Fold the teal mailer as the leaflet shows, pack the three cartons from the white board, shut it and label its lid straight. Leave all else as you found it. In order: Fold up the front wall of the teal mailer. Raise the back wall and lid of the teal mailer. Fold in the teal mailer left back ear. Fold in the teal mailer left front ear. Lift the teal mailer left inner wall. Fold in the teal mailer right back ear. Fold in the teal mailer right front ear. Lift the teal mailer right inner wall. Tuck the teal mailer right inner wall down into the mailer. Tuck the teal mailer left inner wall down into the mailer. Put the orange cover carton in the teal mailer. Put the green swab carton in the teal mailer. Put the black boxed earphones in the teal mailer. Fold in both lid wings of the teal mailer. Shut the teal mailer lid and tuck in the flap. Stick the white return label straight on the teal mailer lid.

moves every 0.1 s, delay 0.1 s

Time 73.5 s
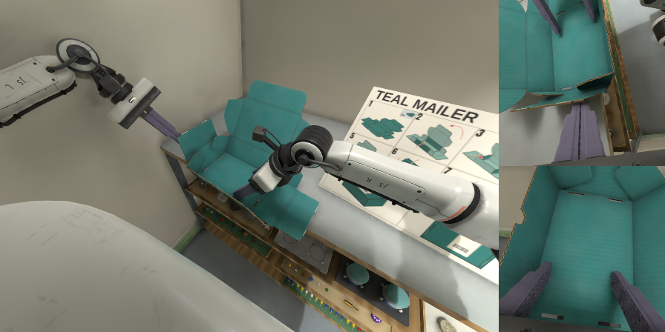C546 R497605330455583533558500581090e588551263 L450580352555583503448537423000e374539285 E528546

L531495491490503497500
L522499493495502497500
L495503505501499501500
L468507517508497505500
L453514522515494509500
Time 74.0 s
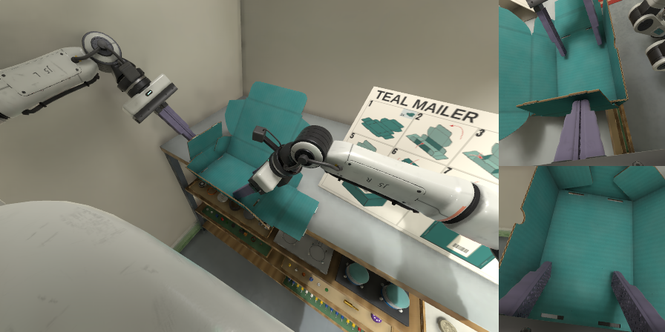C546 R497605330455583533558500581090e587551263 L457578351556583494446531421000e378536294 E528546

L449522520521491513500e483512463
L452531516522490513500e483515459
L459533512519491511500
L475522507511494507500
L492508502503498503500
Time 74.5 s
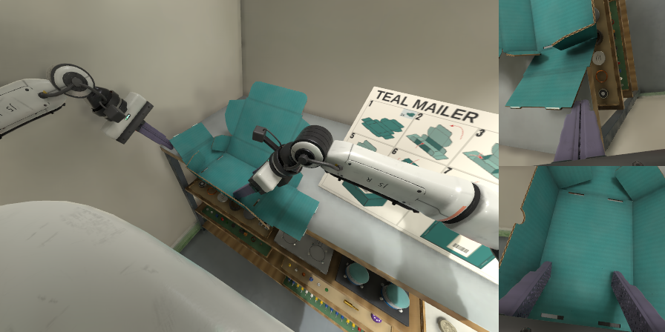C546 R497605330455583533558500581090e588551263 L432592359536588531450547427000e370542275 E528546

hold
hold
R502503497499499498460 L493479490498500500540
R505494495499499498460 L491460482494501499540
R518485487499499495460 L516461490486503499540
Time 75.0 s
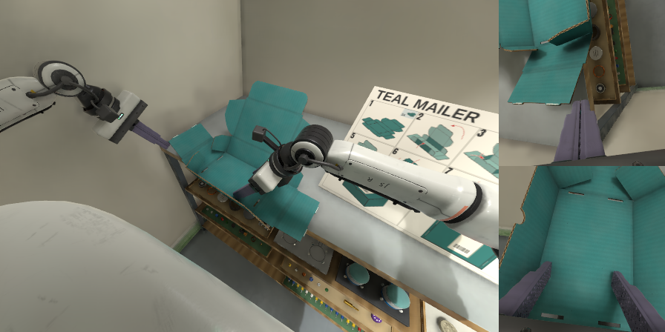C546 R497605329456584532558500581090e588550262 L430586356535588531450545426000e369542272 E528546

R532479480499500490500 L546472503479505498540
R542485478498502486460 L562484505475505498540
R545491479498503483460e515470492 L563492499474505498540
R548496485498503481460 L560503488476505498529
R550499494498503480460 L556516480479504498500
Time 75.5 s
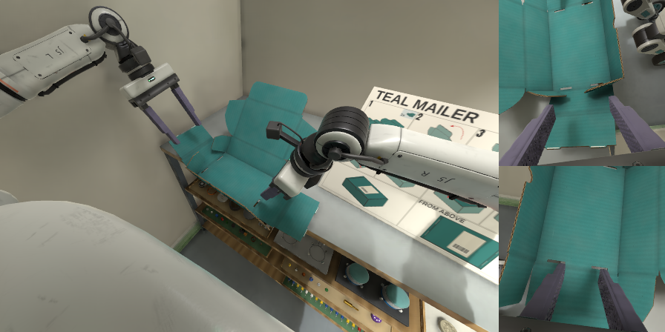C546 R517597319477592532559487580050e596539258 L456576355539591489445514418089e384534301 E528546

R551503503498503480460 L548531477486503498500e522500520
R549504511499503481475 L539543478493502498500e511505510
R543506522499503483500 L527551482
R535506534500503486500 L516555488
R525505540502502490500 L507542495
